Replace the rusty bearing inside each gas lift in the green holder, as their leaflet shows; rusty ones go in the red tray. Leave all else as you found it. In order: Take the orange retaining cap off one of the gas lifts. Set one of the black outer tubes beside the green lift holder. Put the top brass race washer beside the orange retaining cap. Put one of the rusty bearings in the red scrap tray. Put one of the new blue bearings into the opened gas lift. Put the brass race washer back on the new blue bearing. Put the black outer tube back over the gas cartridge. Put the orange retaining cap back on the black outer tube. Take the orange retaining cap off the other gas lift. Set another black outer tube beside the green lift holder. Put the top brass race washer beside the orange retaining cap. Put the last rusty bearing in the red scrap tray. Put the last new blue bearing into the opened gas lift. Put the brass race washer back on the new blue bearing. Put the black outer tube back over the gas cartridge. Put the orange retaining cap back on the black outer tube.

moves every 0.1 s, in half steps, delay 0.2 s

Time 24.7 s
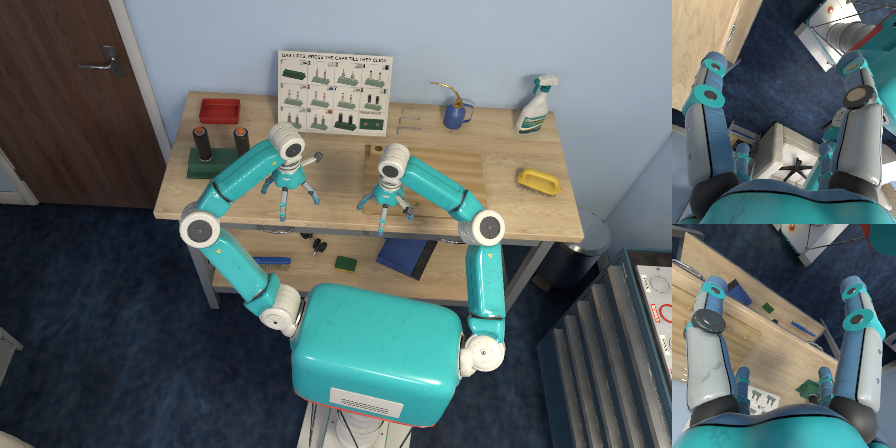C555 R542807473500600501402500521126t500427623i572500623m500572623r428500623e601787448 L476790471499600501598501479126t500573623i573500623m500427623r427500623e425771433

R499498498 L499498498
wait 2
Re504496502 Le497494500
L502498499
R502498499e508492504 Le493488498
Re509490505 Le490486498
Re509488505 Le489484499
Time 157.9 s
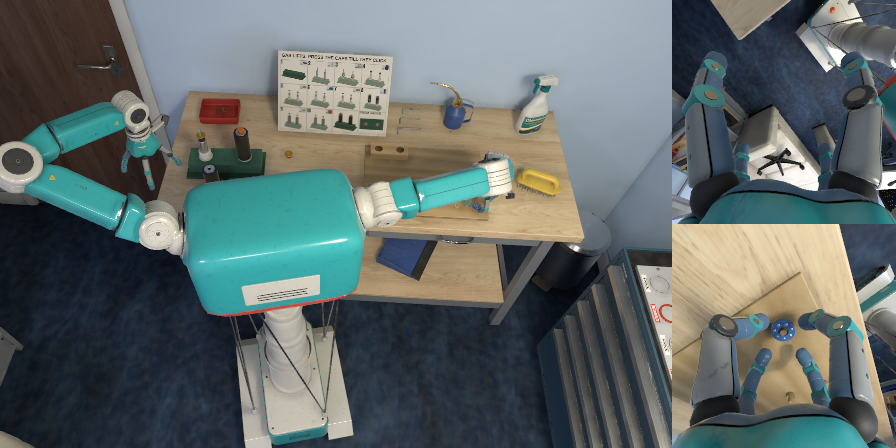C555 R633876535500600500402500480041t500472623i527500622m500527622r473500622e610777483 L379790493499600500598501520126t500573623i573500623m500427623r427500623e335727437

Rt500497502i506500503m500506503r494500503
Rt500501500i497500500m500497500r503500500
Rt500495502i507500503m500508503r493500503
Rt500501502i499500502m500499502r501500502
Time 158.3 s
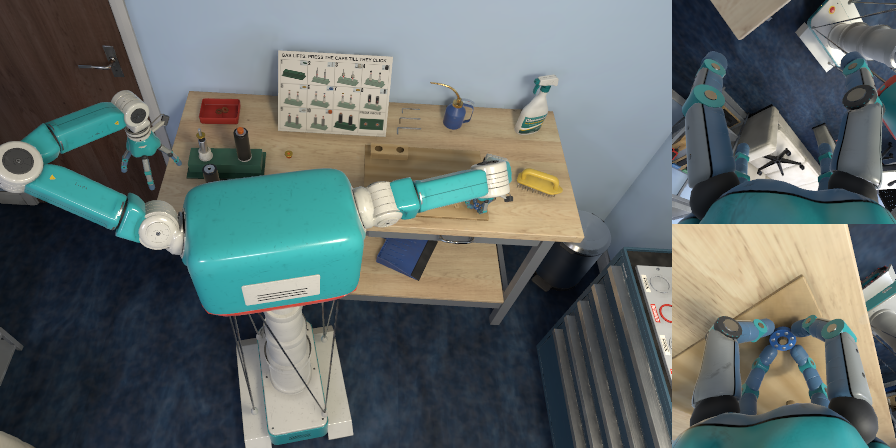C555 R633879535500600500402500480031t500477622i521500621m500521621r479500621e610780483 L379790493499600500598501520126t500573623i573500623m500427623r427500623e335727437

Rt500509501i492500501m500492501r508500501
Rt500511500i490500500m500490500r510500500
Rt500503498i495500498m500495498r505500498
Rt500505497i490500495m500491495r510500495
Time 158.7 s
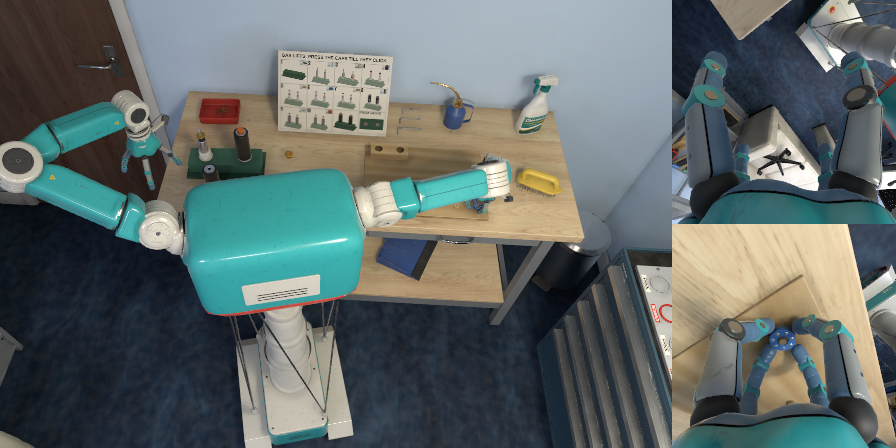C555 R633879535500600500402500480025t500480623i519500623m500519623r481500623e610780483 L379790493499600500598501520126t500573623i573500623m500427623r427500623e335727437

R500498500t500510495i484500492m500485492r516500492
Rt500511495i484500492m500485492r516500492
hold
R500494500
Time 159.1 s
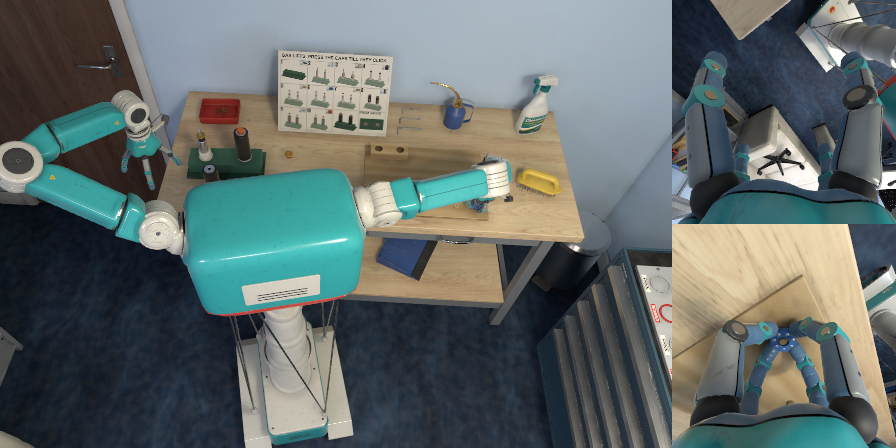C555 R633880535500600500402500480020t500483622i517500623m500516622r483500623e610780483 L379790493499600500598501520126t500573623i573500623m500427623r427500623e335727437

R500476500
R500454500m500486493
R490432503
R476416509
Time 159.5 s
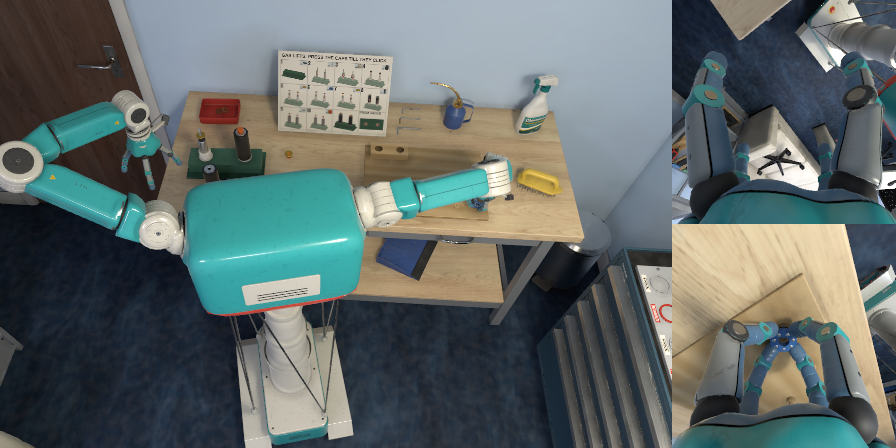C555 R633876535500600500402500480020t500483622i517500623m500516622r483500623e610779483 L379790493499600500598501520126t500573623i573500623m500427623r427500623e335727437

R460412517
R446418526
R434426530
R427432534
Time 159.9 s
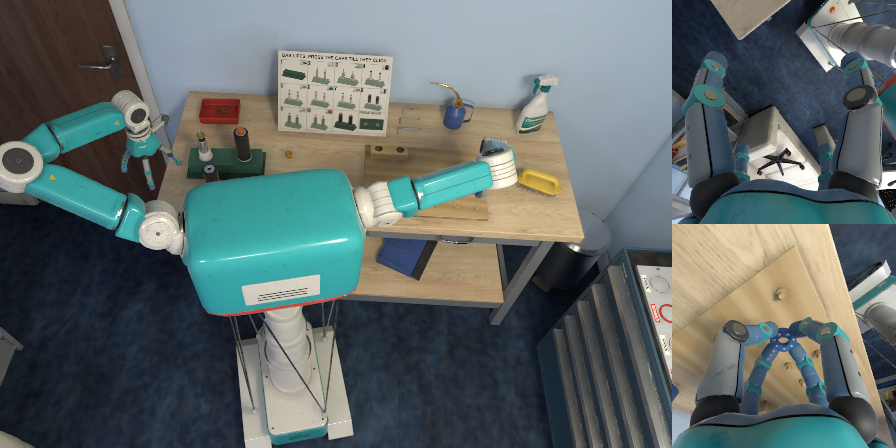C555 R626859538500600500402500480020t500483622i516500623m500516622r483500623e610766481 L379790493499600500598501520126t500573623i573500623m500427623r427500623e335727437

R423438535
R421442536
R418448536
R417452537
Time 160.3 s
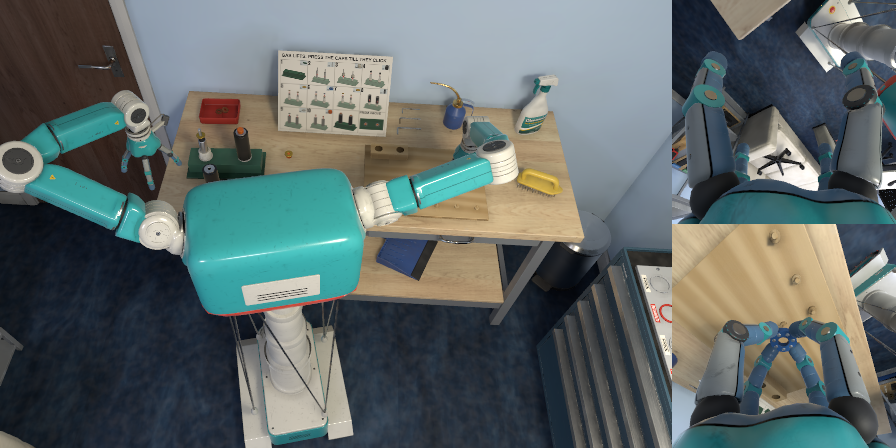C555 R610845545500600500402500480020t500483622i516500623m500516622r483500623e609760481 L379790493499600500598501520126t500573623i573500623m500427623r427500623e335727437

R415454538
R414456540
R414458540e487524544
R412460538e482526551
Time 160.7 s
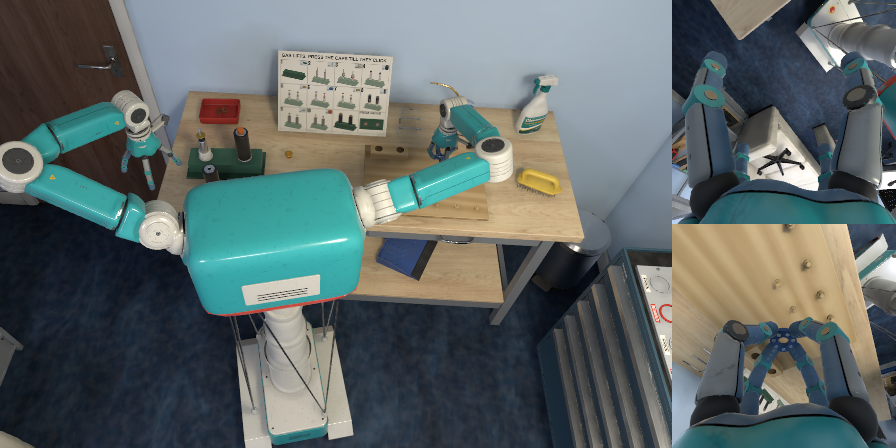C555 R591835554500600500402500480020t500483622i516500623m500516622r483500623e608763485 L379790493499600500598501520126t500573623i573500623m500427623r427500623e335727437

R412462538
R411464539
R411466539
R411468539
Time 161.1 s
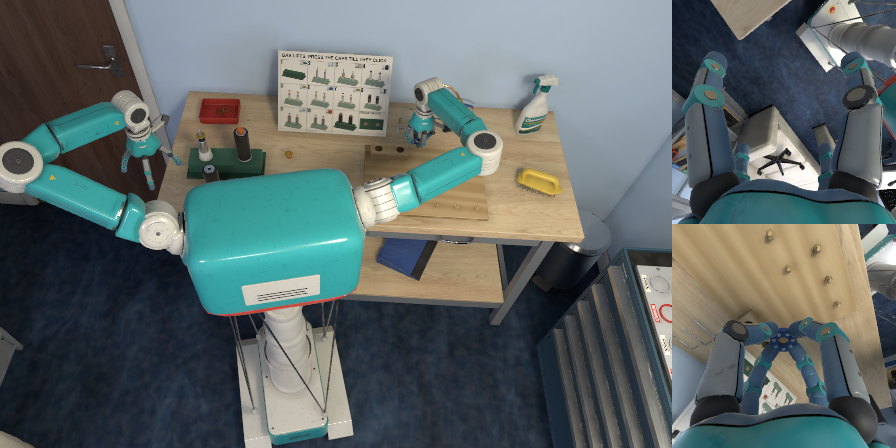C555 R572827563500600500402500480020t500483622i516500623m500516622r483500623e604769496 L379790493499600500598501520126t500573623i573500623m500427623r427500623e335727437

R411468539
R411468539
R411470539
R414472537
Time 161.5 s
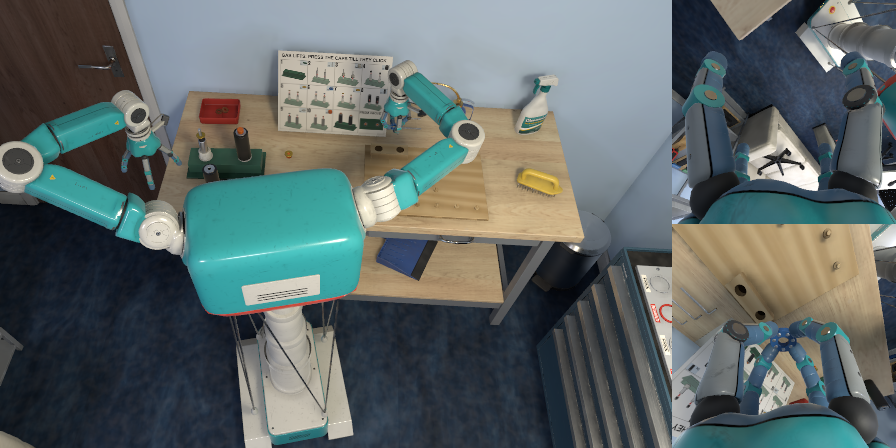C555 R552821572500600500402500480020t500483622i516500623m500516622r483500623e595775511 L379790493499600500598501520126t500573623i573500623m500427623r427500623e335727437

R432478530
R452484521
R476490509
hold
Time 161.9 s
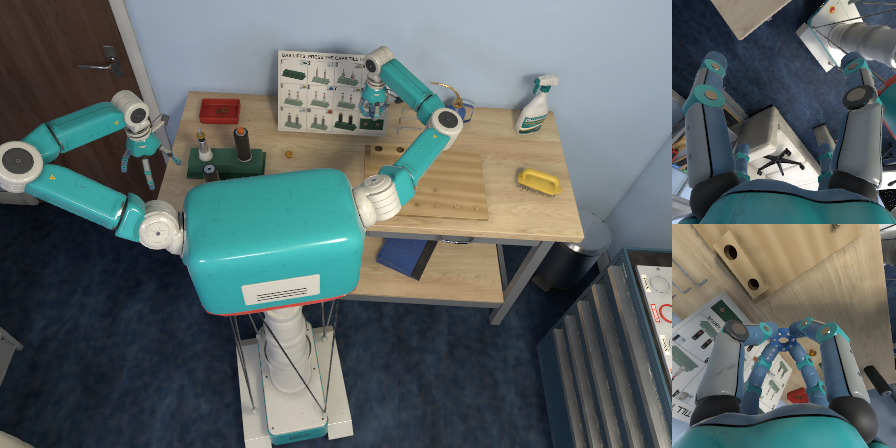C555 R535816580500600500402500480020t500483622i516500623m500516622r483500623e581776524 L379790493499600500598501520126t500573623i573500623m500427623r427500623e335727437

hold
hold
hold
R499496498 L499496498 B500499502
B500499509
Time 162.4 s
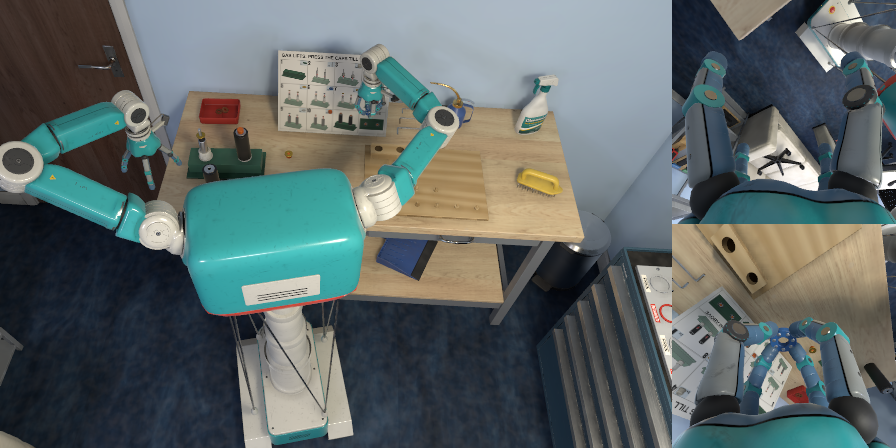C555 R533816581500600500402500480020t500483622i516500623m500516622r483500623e578776526 L379790493499600500598501520126t500573623i573500623m500427623r427500623e335727437

B500499519
B500500529
R499496496 L501498494 B500500538
R499498498t500509496i484499492m500487494r516499492 L499498496 B500502546
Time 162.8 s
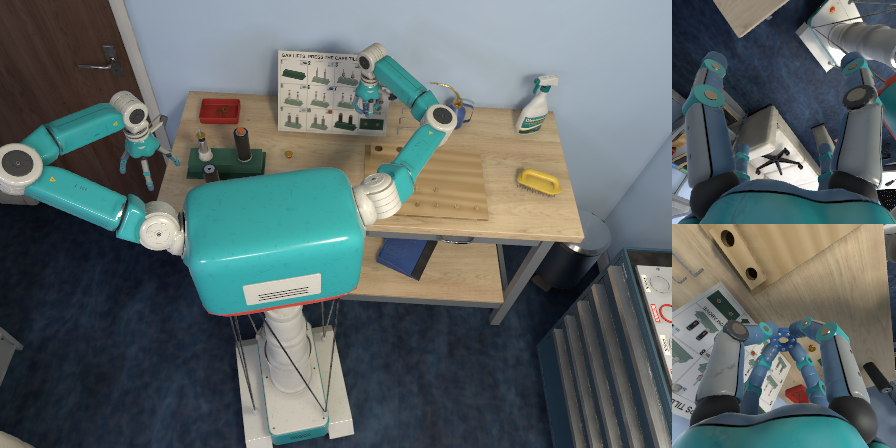C555 R530816582500600500402500478020t500483622i516500623m500516622r483500623e577776528 L378790491499600500598501522126t500573623i573500623m500427623r427500623e335727434

B500503553
R498498501 B500504561
L500498497 B501506567
R499496498 B501508572
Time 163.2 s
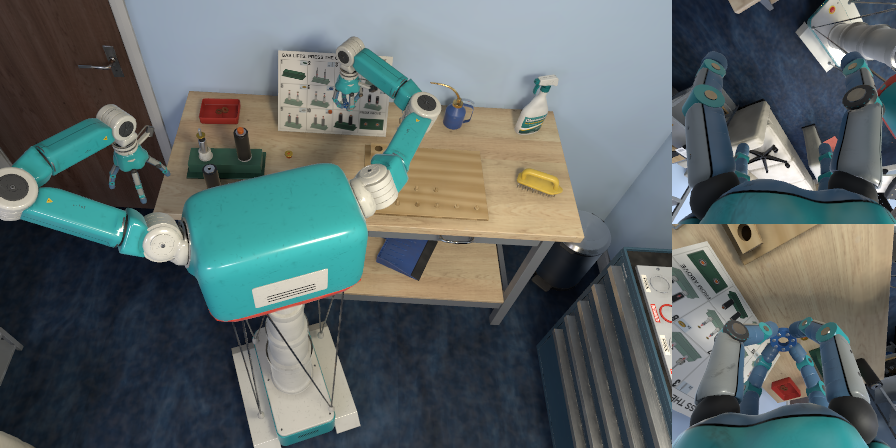C555 R512816589500600500406500465020t500483622i516500623m500516622r483500623e565777542 L373790479499600500594501535126t500573623i573500623m500427623r427500623e338727416

B501510574
B500512576
L499496498 B500514576
B501517578
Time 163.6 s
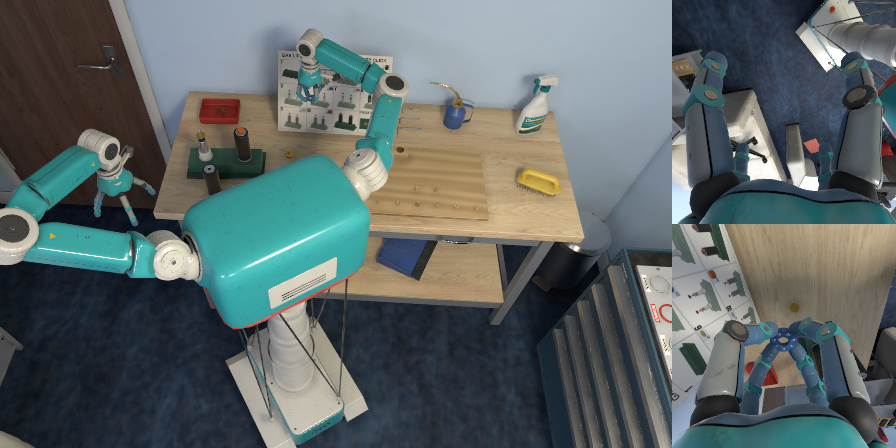C555 R480816596500600500416500446020t500483622i516500623m500516622r483500623e542777562 L368790458499600500584501554126t500573623i573500623m500427623r427500623e347727390

B502519577
B503521571
L500498500 B502523568
B502526558
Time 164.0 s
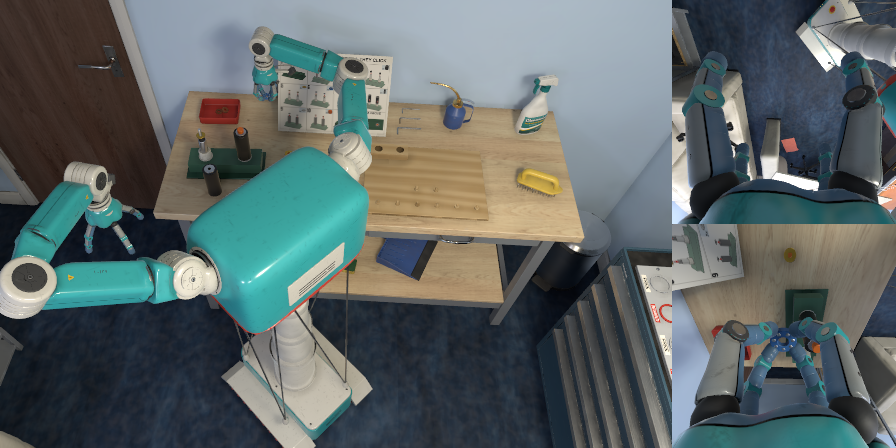C555 R443816595500600500431500427020t500483622i516500623m500516622r483500623e511777577 L368790434499600500569501573126t500573623i573500623m500427623r427500623e364727363

B501528553
Ri484499491r516499491 B501530549
Ri484499491r516499491 B500532544
Ri484499491r516499491 B500534535
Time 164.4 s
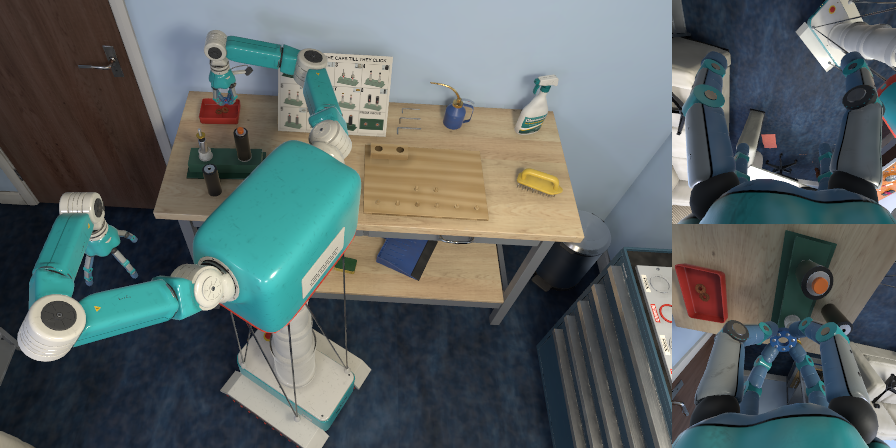C555 R411816589500600500448500415020t500483622i516500623m500516622r483500623e482777585 L371790416499600500552501585126t500573623i573500623m500427623r427500623e382727345

Ri485499492r516499492 B499535527
Ri485499492r516499492 B499537517
R506496501i485499492r516499492 L501496502 B498537512
Ri485499492r516499492 B497538503
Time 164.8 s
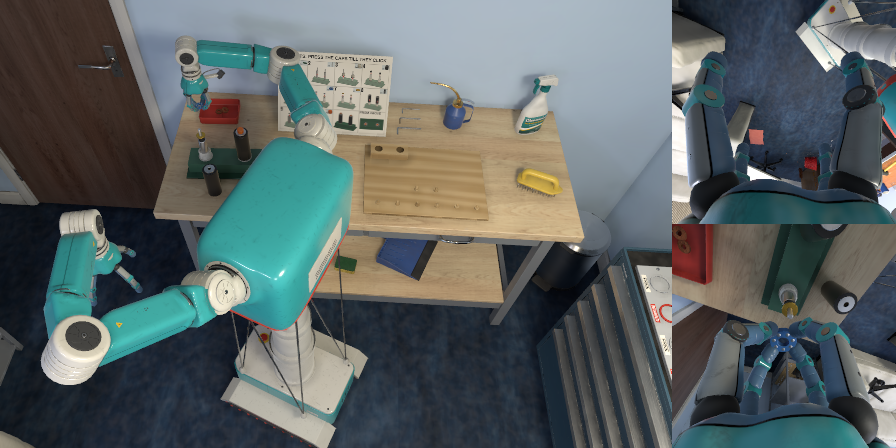C555 R393816582500600500459500409020t500483622i516500622m500516622r483500622e464777587 L375790405499600500541501591126t500573623i573500623m500427623r427500623e395727336

Ri485499492r516499492 L503496500
Ri485499492r516499492
Ri485499492r516499492
Ri485499492r516499492
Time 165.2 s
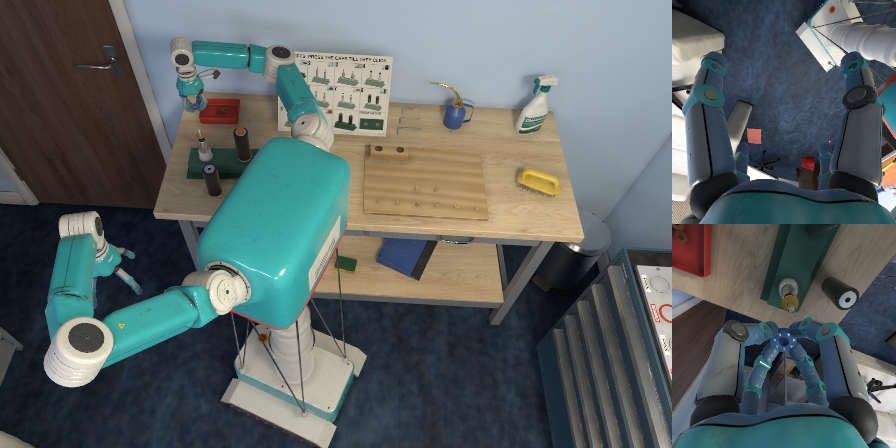C555 R390816581500600500461500408020t500483622i516500622m500516622r483500622e461776587 L375790404499600499539501592126t500573623i573500623m500427623r427500623e396727336

R500498500i485498492r516498492
Ri485498492r516498492
Ri485498492r516498492
Ri485498492r516498492
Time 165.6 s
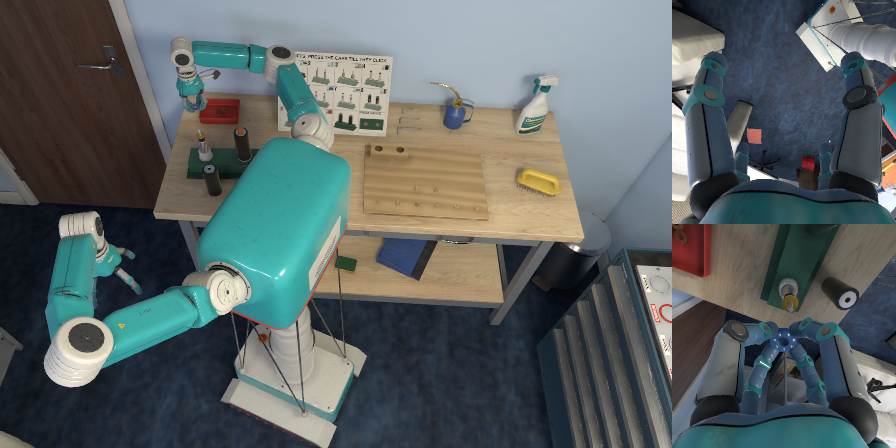C555 R390816581500600500461500408020t500483622i516500622m500516622r483500622e461777587 L375790404499600499539501592126t500573623i573500623m500427623r427500623e396727336

Ri485498492r516498492
R500502497i485498492r516498492 B500500500
R500516487i485498492m499487495r516498492
R497530484i485498492m499487495r516498492
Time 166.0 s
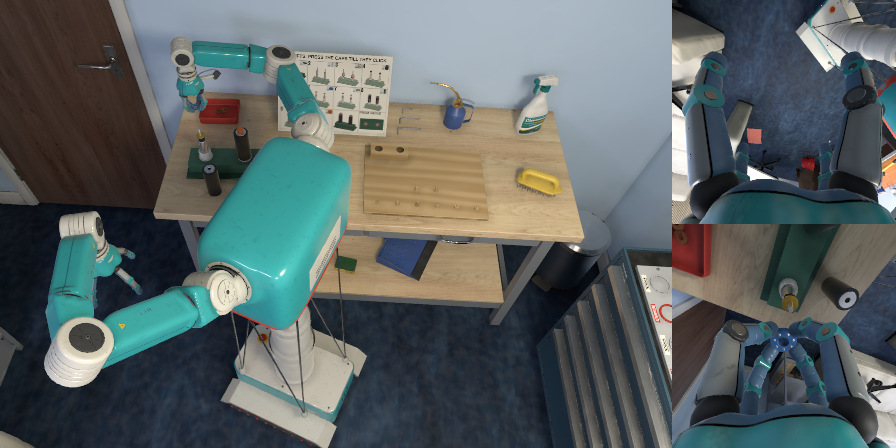C555 R390816581500600500461500408020t500483622i516500622m500516622r483500622e461777587 L375790404499600499539501592126t500573623i573500623m500427623r427500623e396727336

R496530483i485498492m499487494r516498492 L505498496
R501524486i485498492m499487494r517498492
R505522496i485498492m499487493r517498491
R503520503i485498492m499487493r517498491 L498498501
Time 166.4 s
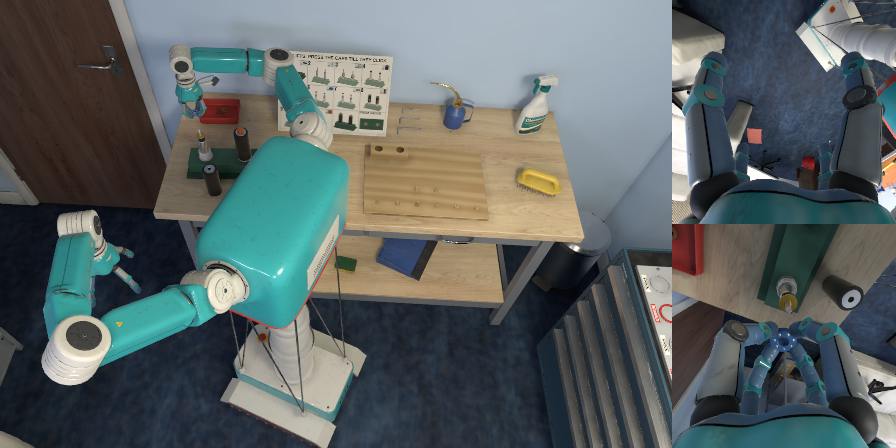C555 R389821578500600500461500408020t500483622i516500622m500516623r483500622e460779587 L374790404499600499539501592126t500573623i573500623m500427623r427500623e396727336

R503518503i485498492m499487493r517498491 L497498503
R503516500i485498492m499487494r517498491
R504512499i485498492m499487494r517498491
R502508499i485498492m499487494r517498491
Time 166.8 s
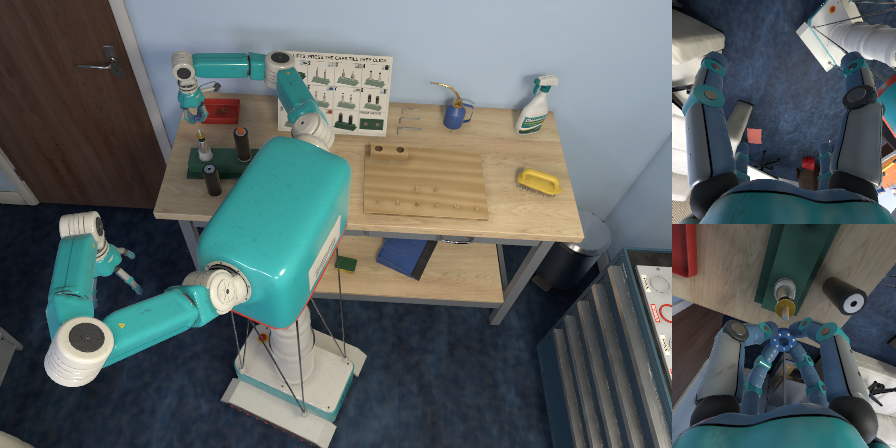C555 R389827578500600500461500408020t500483622i516500622m500516622r483500623e461782587 L375790404499600499539501592126t500573623i573500623m500427623r427500623e396727336

Ri485498492m499487494r517498491
Ri485498492m499487494r517498491
Ri485498492m499487494r517498491
Ri485498492m499487494r517498491
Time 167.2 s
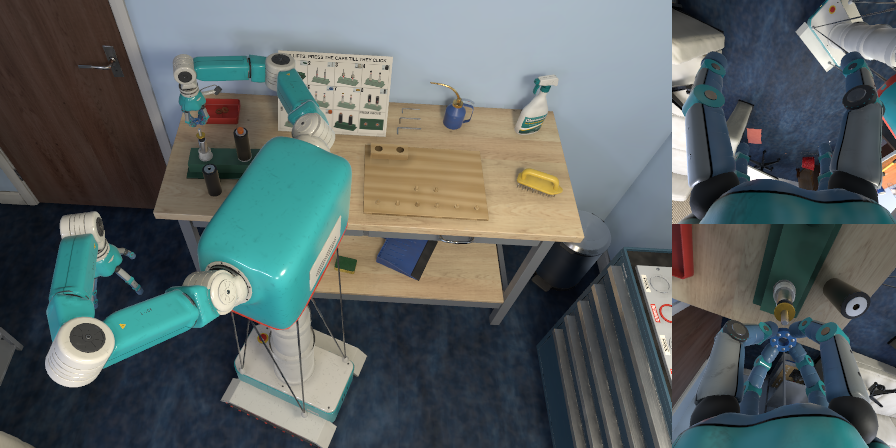C555 R390829578500600500461500408020t500483622i516500622m500516623r483500623e461783587 L375790404499600499539501592126t500573623i573500623m500427623r427500623e396727336

Ri485498492m499487494r517498491
Rt500510495i485498492m499487494r517498491
R502504499i485498492m499487494r517498491
R503518497i485498492m499487494r517498491
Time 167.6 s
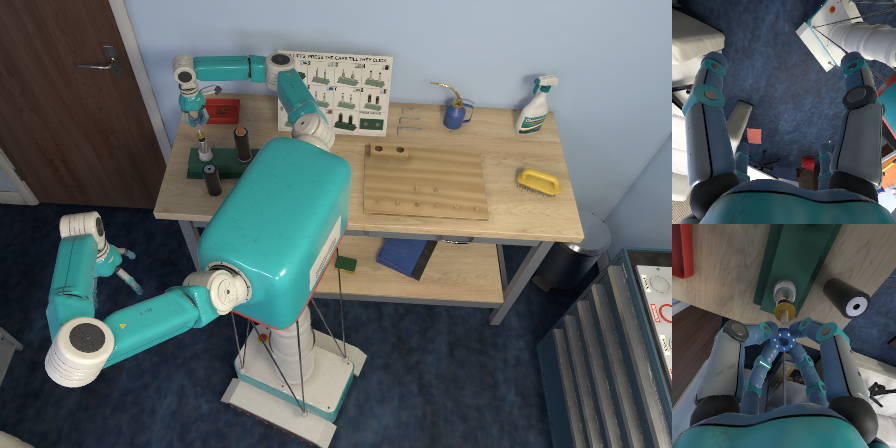C555 R390829578500600500461500408020t500483622i516500622m500516623r483500623e461783587 L375790404499600499539501592126t500573623i573500623m500427623r427500623e396727336

R505528496i485498492m499487493r517498491
R504530499i485498492m499487493r517498491
R503524500i485498492m499487493r517498491
R502516499i485498492m499487494r517498491
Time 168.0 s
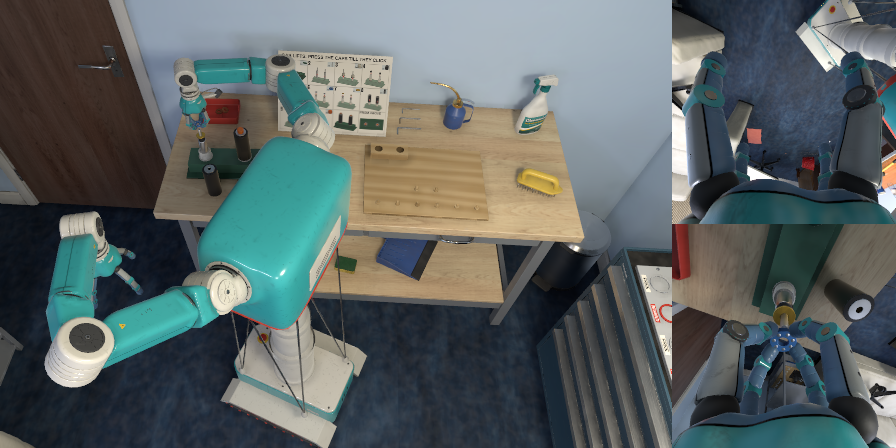C555 R390833578500600500461500408020t500483622i516500622m500516623r483500623e461785587 L375790404499600499539501592126t500573623i573500623m500427623r427500623e396727336

R502508499i485498492m499487494r517498491
R502502499i485498492m499487494r517498491
Ri485498492m499487494r517498491
Ri485498492m499487494r517498491
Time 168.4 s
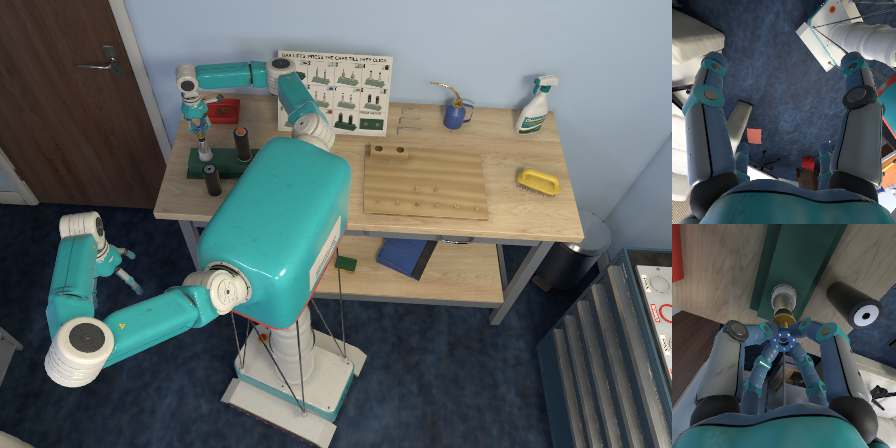C555 R390838578500600500461500408020t500483622i516500622m500516622r483500623e462787587 L375790404499600499539501592126t500573623i573500623m500427623r427500623e396727336

Ri485498492m499487494r517498491
R502502499i485498492m498487494r517498491
R502514499i485498492m498487494r517498491
R502522499i485498492m498487494r517498491
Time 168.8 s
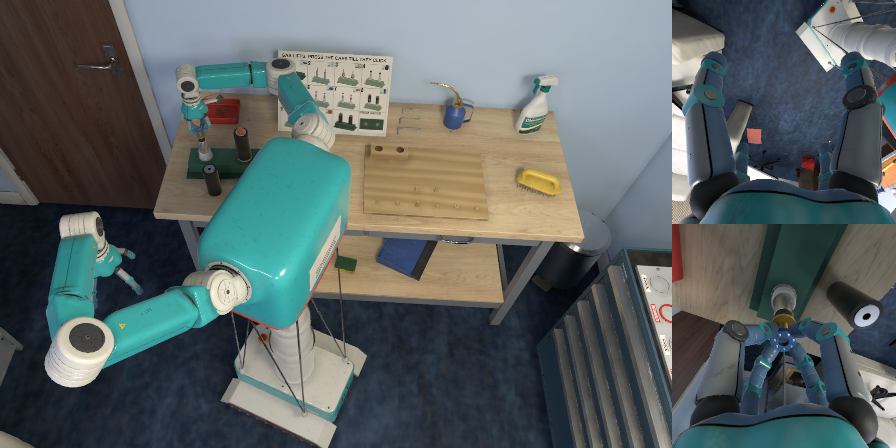C555 R390838578500600500461500408020t500483622i516500622m500516622r483500623e462787587 L375790404499600499539501592126t500573623i573500623m500427623r427500623e396727336

R501522502i485498492m498487494r517498491
R501514502i485498492m498487494r517498491
R502504499i485498492m498487494r517498491
Ri485498492m498487494r517498491
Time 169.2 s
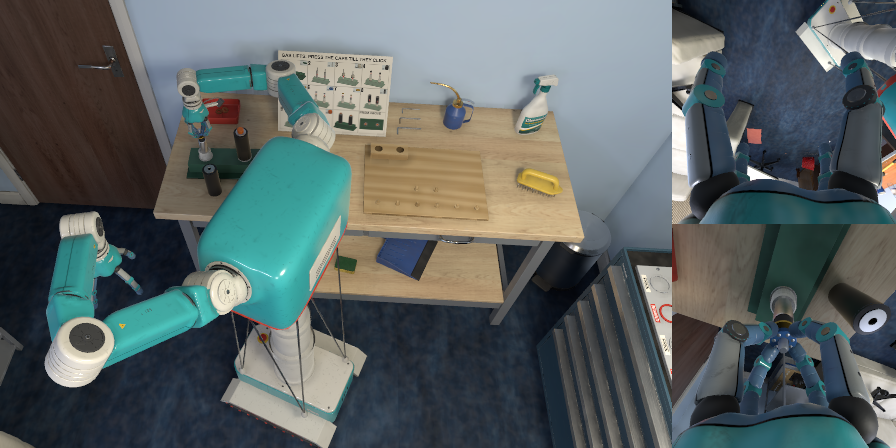C555 R390843578500600500461500408020t500483622i516500622m500516622r483500623e462789586 L375790404499600499539501592126t500573623i573500623m500427623r427500623e396727336

Ri485498492m498487494r517498491
Ri486498493m498488494r516498491
Rt500504498i493499497m499494497r508499496
Rt500499500i500500501m500500501r500500501
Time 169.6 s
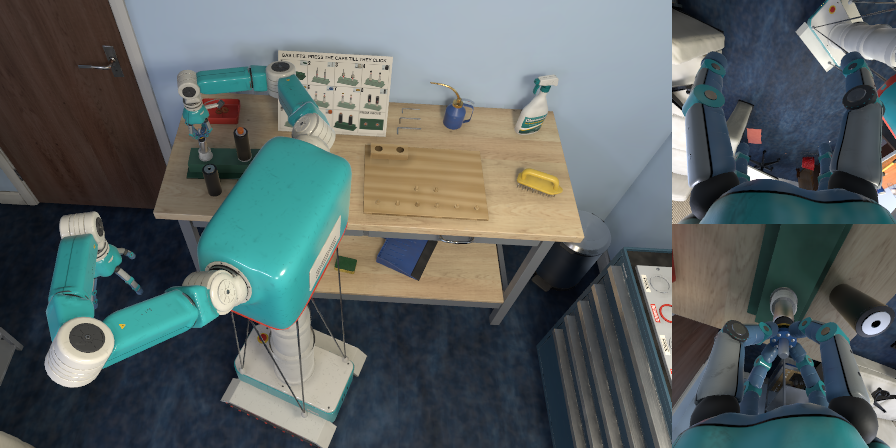C555 R390844578500600500461500408020t500483622i516500622m500516622r483500623e462790586 L375790404499600499539501592126t500573623i573500623m500427623r427500623e396727336

Rt500498500i501500500m500502500r498500500
Rt500498500i502500500m500503500r497500500
Rt500497500i503500499m500504499r497500499
Rt500492500i510500500m500509500r491500500
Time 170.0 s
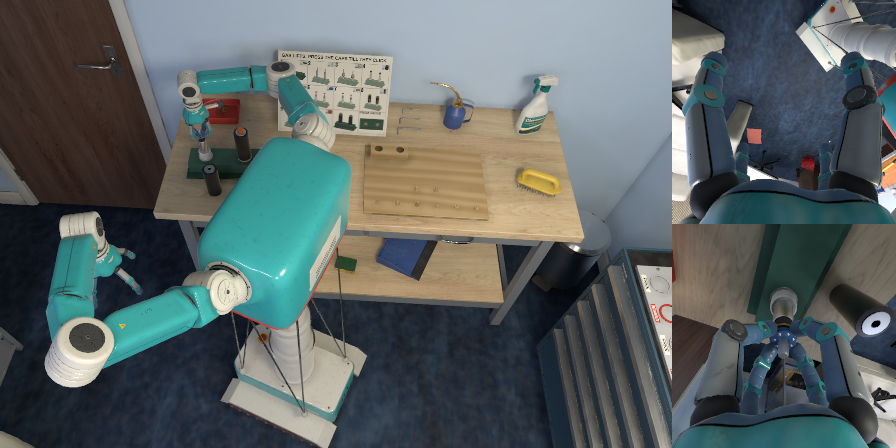C555 R390844578500600500461500408023t500481623i518500623m500518623r481500623e462790586 L375790404499600499539501592126t500573623i573500623m500427623r427500623e396727336

Rt500491500i511500500m500511500r490500500
Rt500492500i509500500
hold
Ri503500500
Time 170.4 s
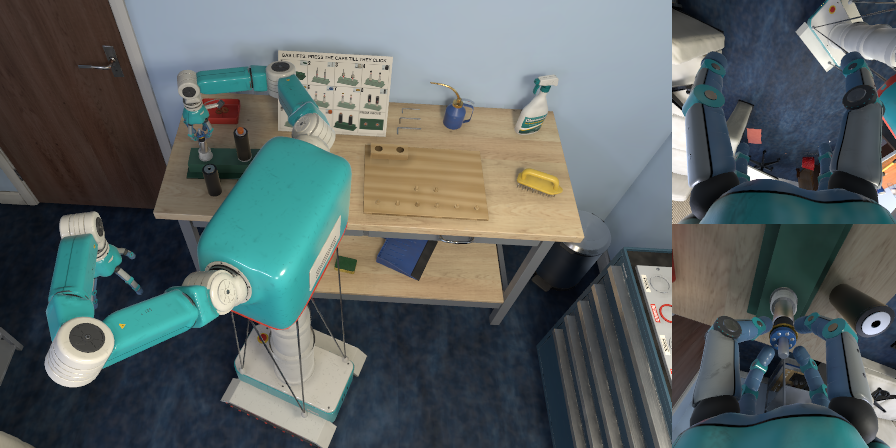C555 R390844578500600500461500408038t500474623i525500623m500525623r474500623e462790586 L375790404499600499539501592126t500573623i573500623m500427623r427500623e396727336

R502494499
hold
R501480502
R501460502
